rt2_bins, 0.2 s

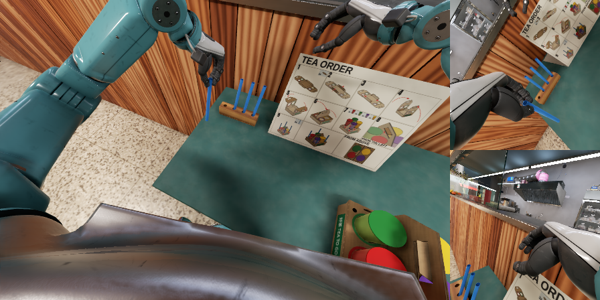R 649 -144 333, 24 60 -76, 90 16 41, 28, tips 15 25 125, 24 67 125, 6 68 125. L 525 134 258, 3 15 -99, -87 50 5, 4, tips 15 -38 124, 24 -57 125, 7 -56 125. Base. Camera 147 13 533, 50 10 -86, 20 -98 0

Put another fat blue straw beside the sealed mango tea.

0 125 144 110 103 139 123 198 129 129 128 128 127 128 128 127 128 128 128 128 128 128 128 255 128 130 129 129 126 128 128 127 129 128 128 128
